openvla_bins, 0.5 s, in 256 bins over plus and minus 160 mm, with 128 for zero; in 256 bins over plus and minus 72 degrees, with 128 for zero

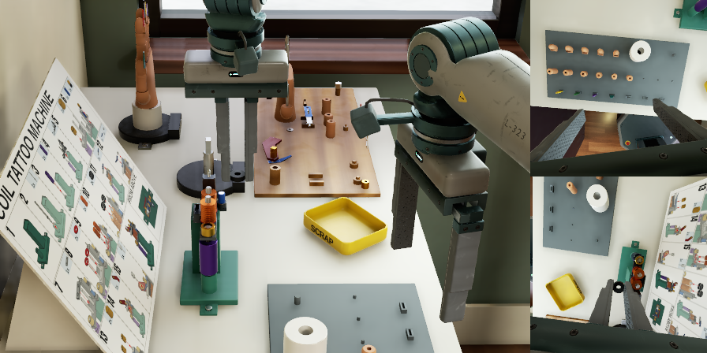R -37 -9 1192, 0 86 51, -100 1 -2, 19. L 180 107 992, -1 86 50, -26 -49 83, 128. Base. Camera 767, 1 -86 -50

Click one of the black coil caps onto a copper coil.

106 130 132 128 128 128 0 128 128 128 128 128 128 255 128 128 128
